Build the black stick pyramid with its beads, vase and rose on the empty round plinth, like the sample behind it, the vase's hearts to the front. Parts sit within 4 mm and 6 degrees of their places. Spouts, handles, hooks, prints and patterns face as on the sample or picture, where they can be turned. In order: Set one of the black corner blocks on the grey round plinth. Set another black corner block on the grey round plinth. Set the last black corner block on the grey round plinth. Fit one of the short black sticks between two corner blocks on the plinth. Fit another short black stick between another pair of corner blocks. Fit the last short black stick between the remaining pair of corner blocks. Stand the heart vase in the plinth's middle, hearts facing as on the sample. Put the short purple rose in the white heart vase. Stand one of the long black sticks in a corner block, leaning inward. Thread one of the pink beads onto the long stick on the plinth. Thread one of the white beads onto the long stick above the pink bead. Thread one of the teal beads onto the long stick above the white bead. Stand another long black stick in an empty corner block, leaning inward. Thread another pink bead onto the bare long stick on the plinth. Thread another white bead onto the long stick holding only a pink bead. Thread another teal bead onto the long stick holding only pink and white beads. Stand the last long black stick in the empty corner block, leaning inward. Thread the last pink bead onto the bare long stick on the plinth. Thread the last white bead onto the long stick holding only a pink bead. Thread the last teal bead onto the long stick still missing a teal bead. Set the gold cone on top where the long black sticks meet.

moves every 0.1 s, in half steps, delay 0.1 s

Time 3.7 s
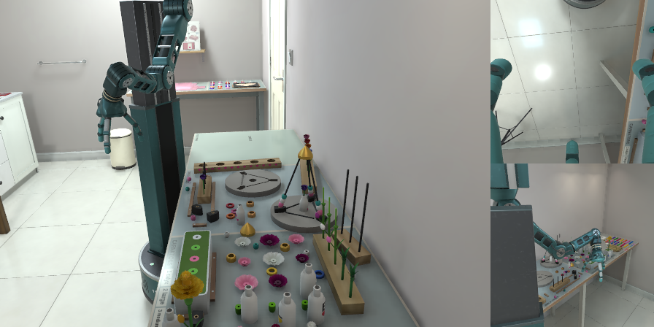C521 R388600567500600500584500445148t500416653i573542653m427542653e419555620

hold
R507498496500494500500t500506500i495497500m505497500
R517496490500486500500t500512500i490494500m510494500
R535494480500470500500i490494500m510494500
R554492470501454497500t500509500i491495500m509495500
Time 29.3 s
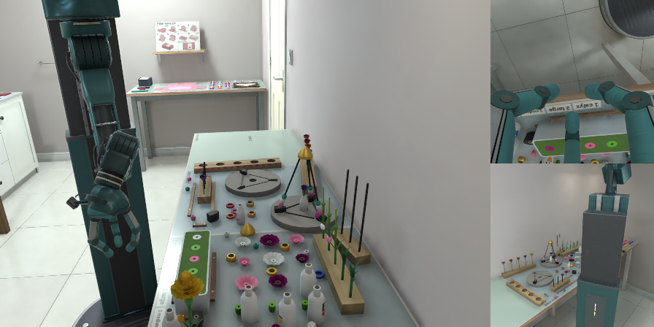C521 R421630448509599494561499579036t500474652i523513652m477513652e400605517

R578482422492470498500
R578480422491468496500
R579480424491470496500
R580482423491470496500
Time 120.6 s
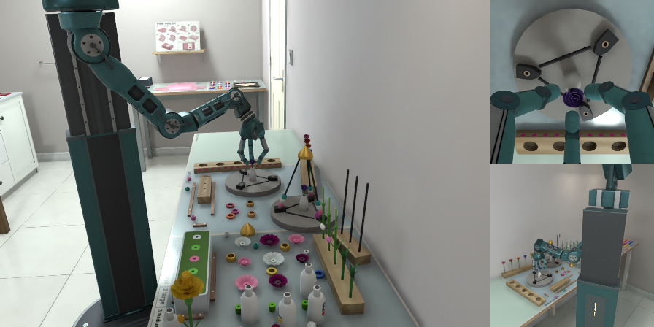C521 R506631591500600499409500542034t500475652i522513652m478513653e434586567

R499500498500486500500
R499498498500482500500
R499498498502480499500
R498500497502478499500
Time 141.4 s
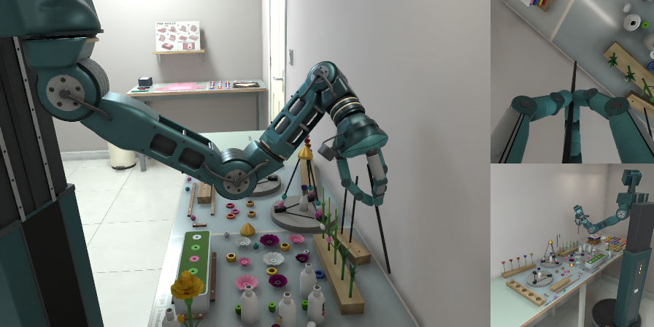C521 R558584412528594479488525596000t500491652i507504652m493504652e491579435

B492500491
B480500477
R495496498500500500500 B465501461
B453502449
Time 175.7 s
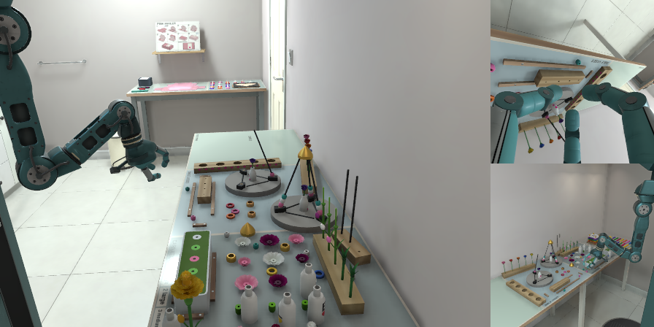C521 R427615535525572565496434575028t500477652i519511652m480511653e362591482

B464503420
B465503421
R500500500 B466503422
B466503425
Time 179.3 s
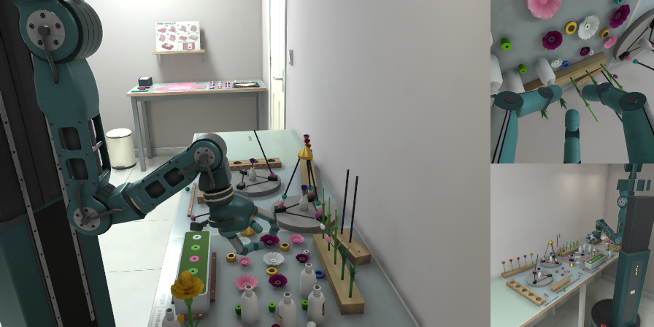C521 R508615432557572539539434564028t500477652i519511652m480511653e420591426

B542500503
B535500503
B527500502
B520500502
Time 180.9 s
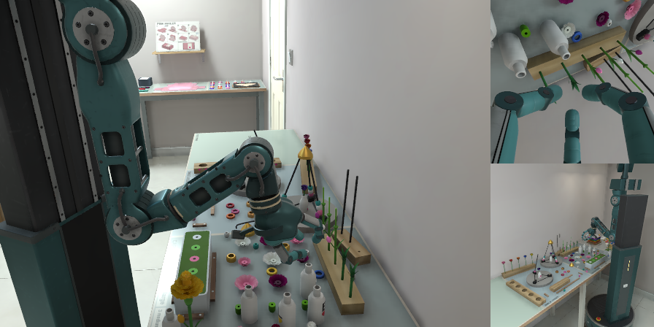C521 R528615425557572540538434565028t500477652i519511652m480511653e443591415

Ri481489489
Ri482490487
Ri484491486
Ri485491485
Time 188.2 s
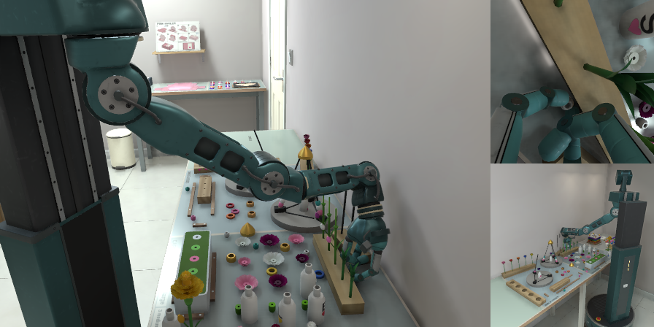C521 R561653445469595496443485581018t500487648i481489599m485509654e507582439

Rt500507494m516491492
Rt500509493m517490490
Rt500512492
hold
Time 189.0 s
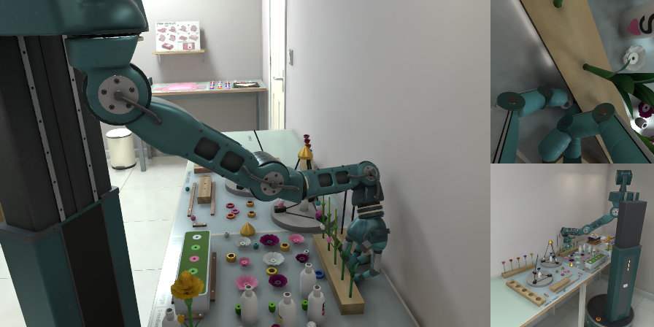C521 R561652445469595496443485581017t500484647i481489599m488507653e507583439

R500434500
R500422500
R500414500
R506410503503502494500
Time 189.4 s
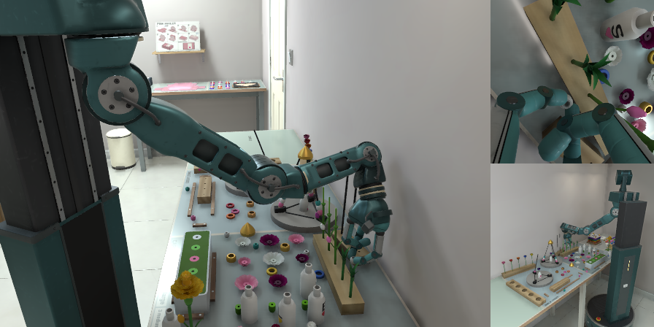C521 R561638445470595496443485581017t500484647i481489599m488507653e506584438

R514410508508504482500
R522412520516506468500
R530414533523508455500
R531416547526512453500
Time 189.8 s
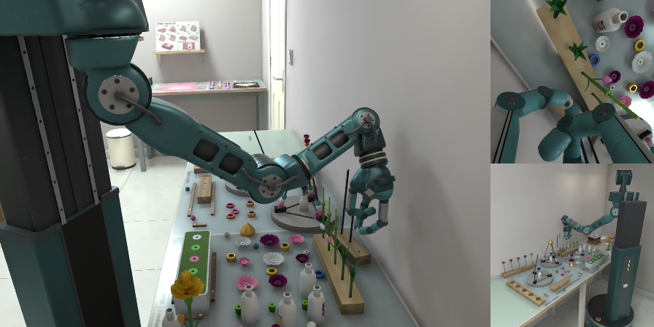C521 R564618447484599504443488581017t500484647i481489599m488507653e506584439

R530418557528512457500
R527424568530514463500
R522432580532516471500
R516446590533518477500
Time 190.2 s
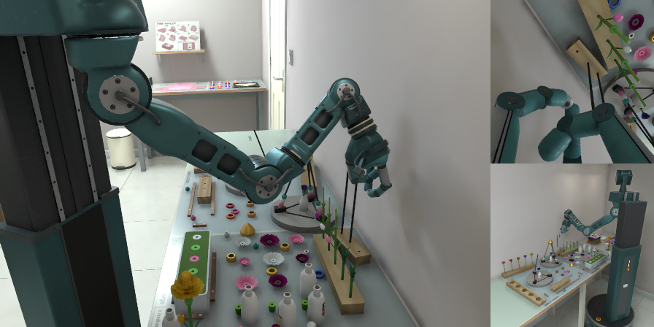C521 R571600460518595524447489584017t500484647i481489599m488507653e504585441

R509460598534520483500
R501474605535522489500
R497488605537526496500
R494500607537530500500
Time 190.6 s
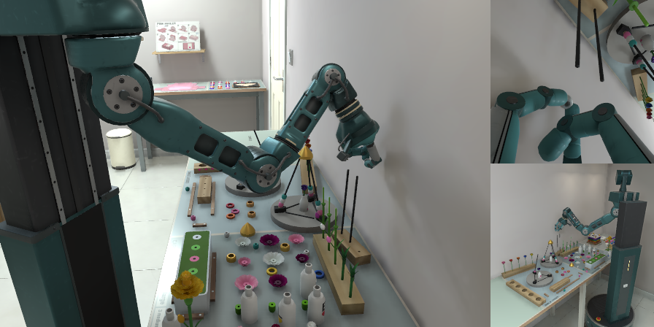C521 R574591482535583543458474587017t500484647i481489599m488507653e503582449

R489504607537532504500
R486506606537536509500
R485506605539540512500
R485500596540544514500
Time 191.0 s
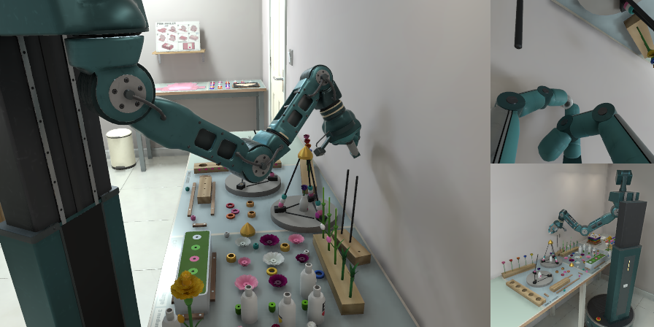C521 R572591506545571554480449584017t500484647i481489599m488507653e500579457

R486490586539546517500
R488480573539546520500
R487472562537546521500
R485468554536546519500
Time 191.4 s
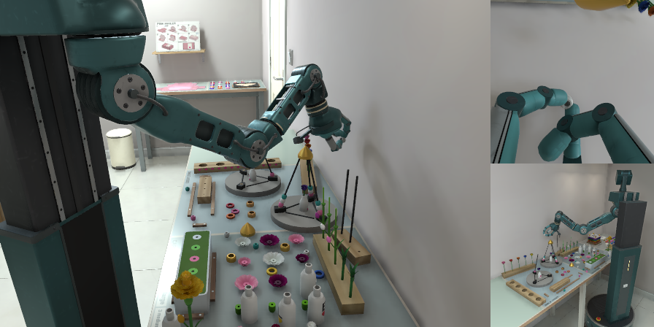C521 R569589525555561556514427566017t500484647i481489599m488507653e498574466

R481468547534546520500
R473470542535546522500
R464472538534548520500
R450480533532548521500
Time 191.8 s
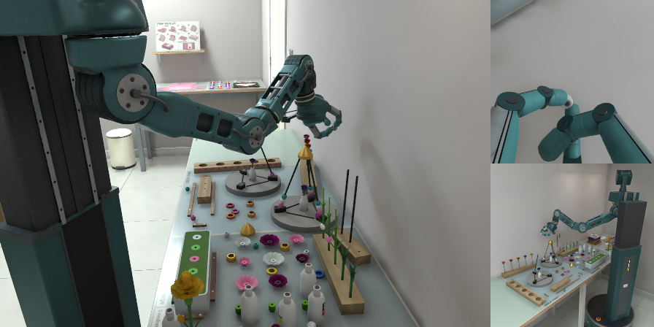C521 R565582536565556551544417535017t500484647i481489599m488507653e496568472

R435486527532548521500
R421496519532550521500
R411502513531550522500
R400508506530548520500
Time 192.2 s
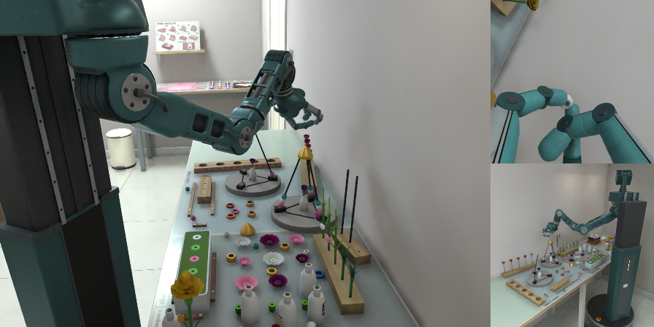C521 R552579542573556538562422495017t500484647i481489599m488507653e488571476

R393512498530548520500
R392516492530546520500
R392516487529544523500
R393516485529544523500
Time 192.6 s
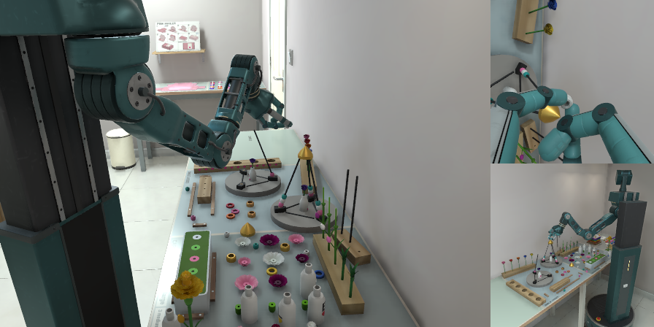C521 R529582542575561525565438456017t500484647i482489599m488507653e475581477

R394514484529544523500
R393514485528544526500
R393512485529544527500
R393512485529544527500
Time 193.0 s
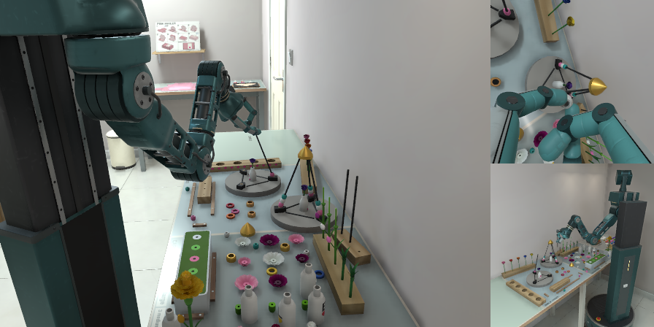C521 R505585539570570515554462425017t500484647i482489599m488507653e462588476

R394512484529544527500
R396514483529542527500
R402512481528540526500
R427510484521530518500
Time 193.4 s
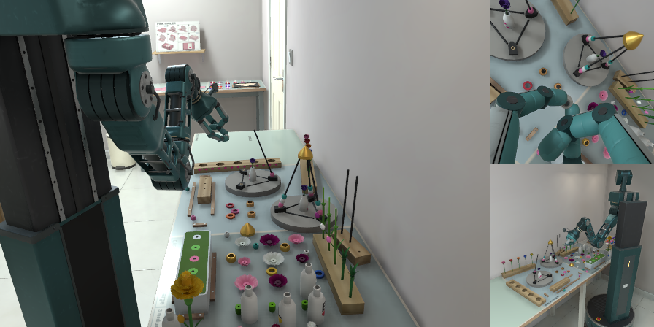C521 R482588535559580511531490406017t500484647i481489599m488507653e449593473

R454508487513520511500
R478504494506510506500
hold
hold
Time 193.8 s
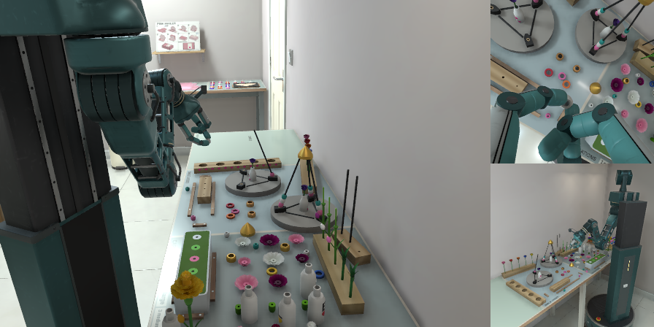C521 R470590532553584512516504401017t500484647i482489599m488507653e443596470

hold
hold
B498500496
B493500490
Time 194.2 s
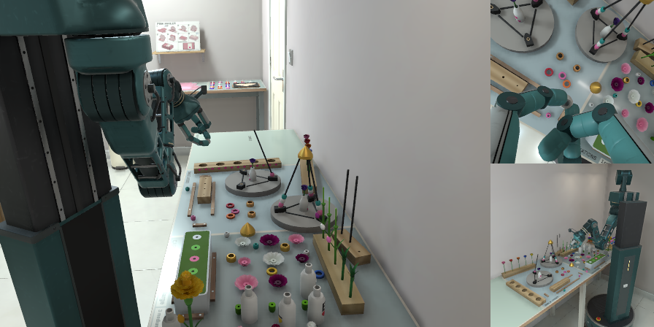C521 R470590532553584511516503401017t500484647i482489599m488507653e443596471

B488500482
B484500475
R497500502500500500500 B479501468
R500500500 B474501462
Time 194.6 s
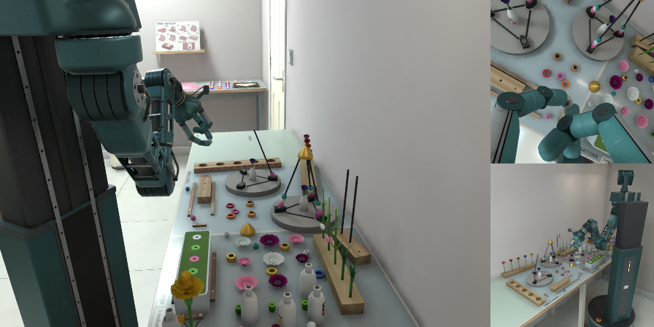C521 R471590532553584508510503401017t500484647i482489599m488507653e441596472

B470501457
B467501451
B463502443
B459502438
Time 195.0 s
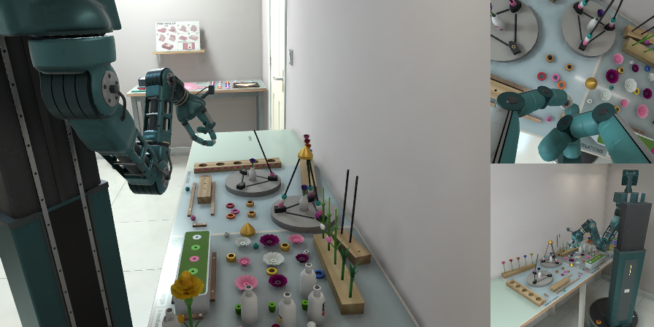C521 R474590531554584501496503400017t500484647i481489599m488507653e436596475

R500500500 B456503435
B454503431
B451503428
B449504425
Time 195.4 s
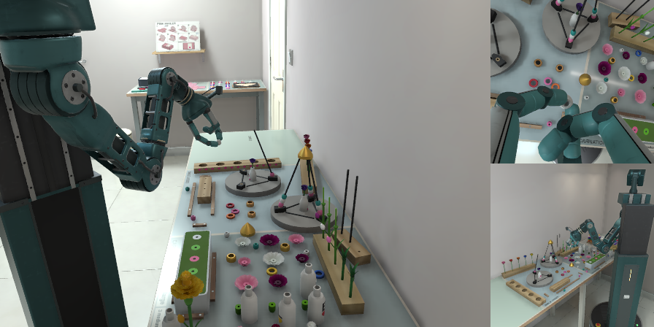C521 R478590528553584490476503403017t500484647i482489599m488507653e430596481

B447504420
B445504419
B445504419
B444505417
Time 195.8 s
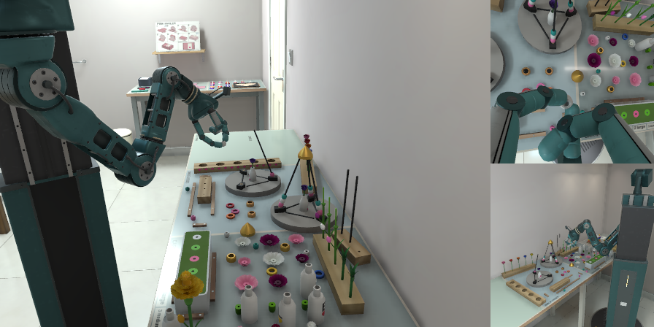C521 R482590525549584477453504412017t500484647i482489599m488507653e424596491

B444505417
R502500499 B444505419
B445505420
B446505421
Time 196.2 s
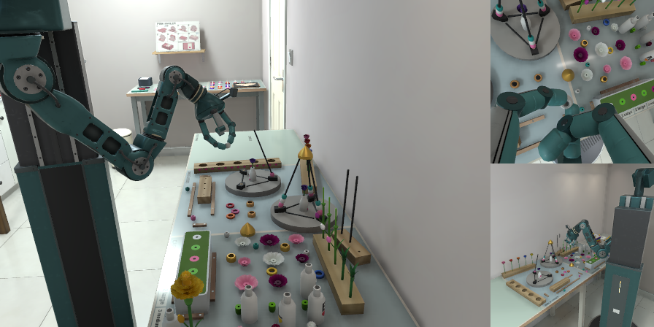C521 R485590520541584466432503427017t500484647i482489599m488507653e420596502

B448504424
B450504428
B452504430
B455504433
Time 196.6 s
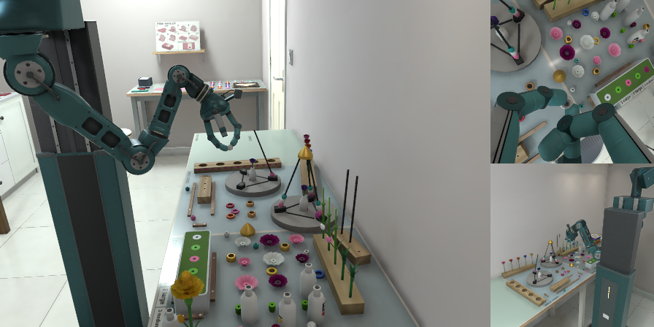C521 R486590515532584457417503445017t500484647i482489599m488507653e419596513

B457503438
B461503444
B464503448
R502500499 B468503453
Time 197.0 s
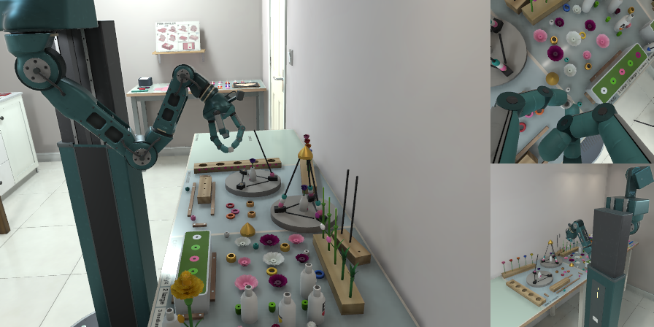C521 R487590511523584451408503462017t500484647i482489599m488507653e420596522

B472502462
R500500500 B477502469
B481502476
B486501482
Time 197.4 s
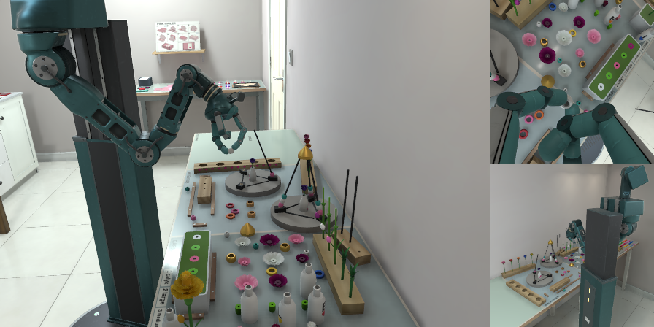C521 R487590508517584449404503474017t500484647i482489599m488507653e422596528

R500500500 B491501489
B495501493
B499501499
B501501509
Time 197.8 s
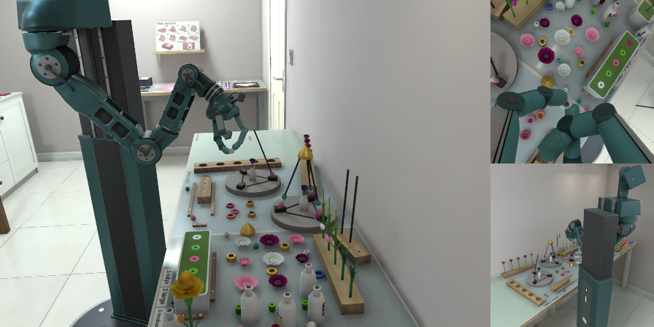C521 R487590509515584448403503476017t500484647i482489599m488507653e423596531

B502501521
B503501534
B504501545
R501500502 B505501554
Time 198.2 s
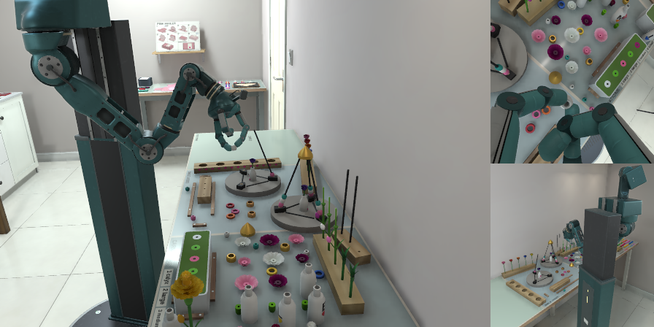C521 R489590517520584450405503468017t500484647i482489599m488507653e424596533

B505501562
B505501568
R498500501 B506502572
B506502575
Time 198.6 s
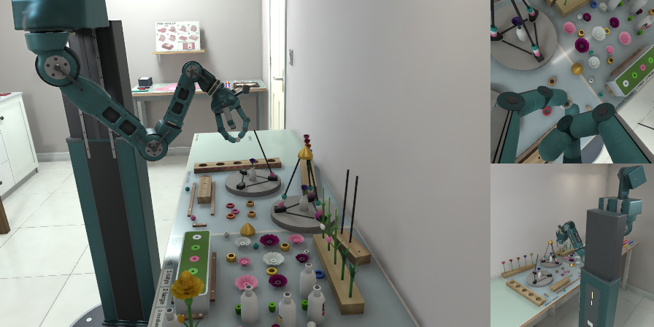C521 R492590538529584455413503450017t500484647i482489599m488507653e424596540

B505502574
B505502572
B505502570
B504502564
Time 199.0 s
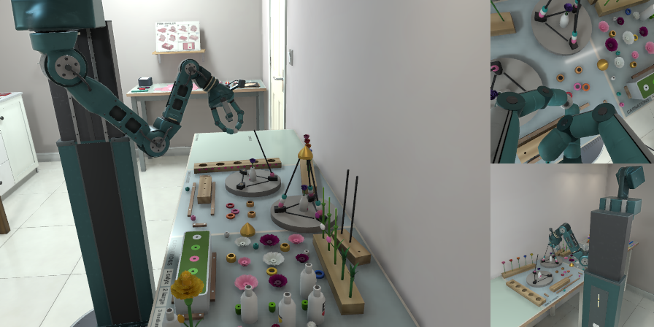C521 R489590562539584463427503432017t500484647i482489599m488507653e423596549

B503502556
B503502546
B502502536
B501502524
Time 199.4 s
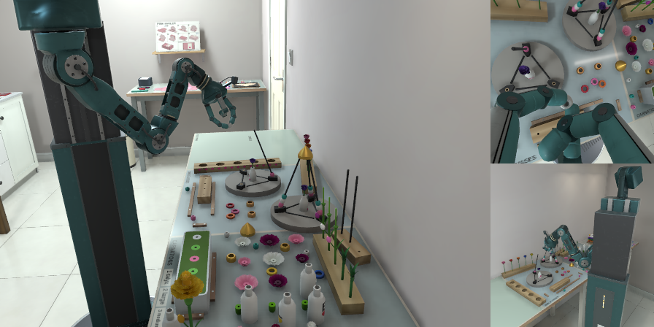C521 R485590578544584469438503421017t500484647i482489599m488507653e421596555

R501500497 B500502513
hold
hold
R509490504500498500500 B500500500
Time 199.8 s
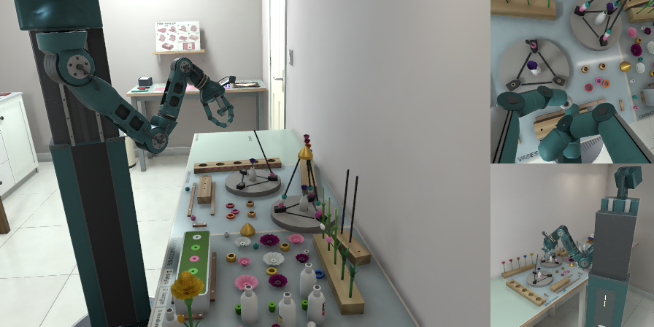C521 R483590581545584471441503419017t500484647i482489599m488507653e420596557

R522480511497494499500
R543464519496490500500
R559450527496486500500
R565442530496486500500
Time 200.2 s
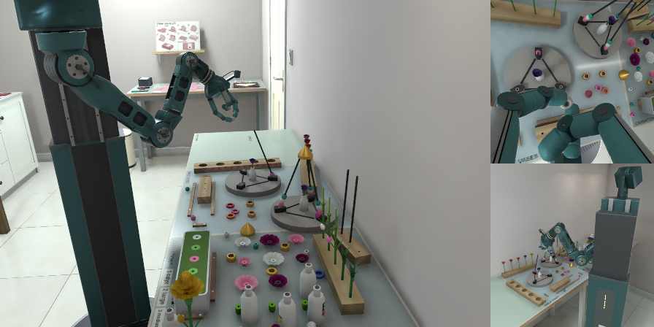C521 R490584584546584471445501416017t500484647i482489599m488507653e425592559

R562444529496486500500
R547456519497488499500
R529472511500492500500
R513486507500496500500
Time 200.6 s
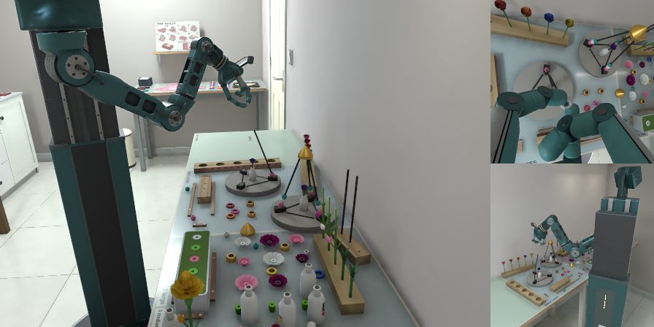C521 R502574589549583473453498412017t500484647i482489599m488507653e435579563

hold
hold
hold
R499506498
R499518498e499520498
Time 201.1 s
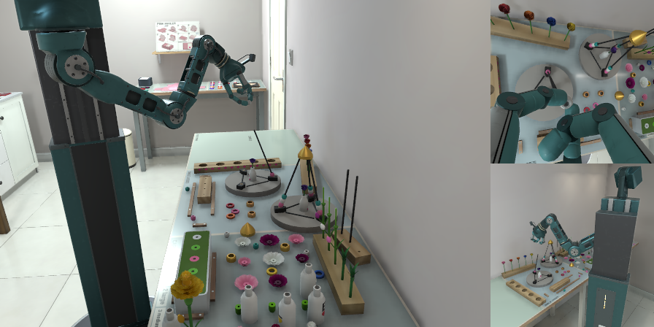C521 R503572590549583473454498411017t500484647i482489599m488507653e436577564

R500534500e500536500
R500546500e500546500
R500546500e499546498
R500540500e500542500
